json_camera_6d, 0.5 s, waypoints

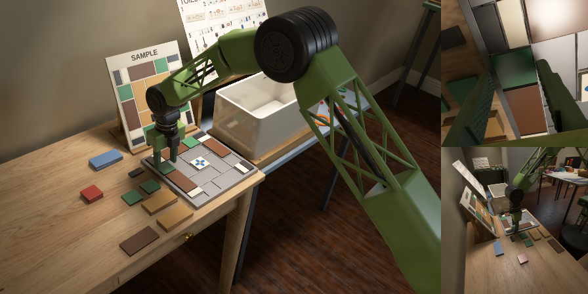R -170 54 1306, -10 79 61, 71 -37 60, 50. Base. Camera 890, 10 -79 -61
{"arm": {"position": [-0.170, 0.054, 1.306], "rotation": [-0.701, -0.488, 0.520, 0.706, -0.375, 0.601], "gripper": 0.050}, "base": [0.000, 0.000, 0.000]}

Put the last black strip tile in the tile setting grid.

{"arm": {"position": [-0.251, 0.054, 1.289], "rotation": [-0.699, -0.489, 0.522, 0.708, -0.370, 0.601], "gripper": 0.050}, "base": [0.000, 0.000, 0.000]}
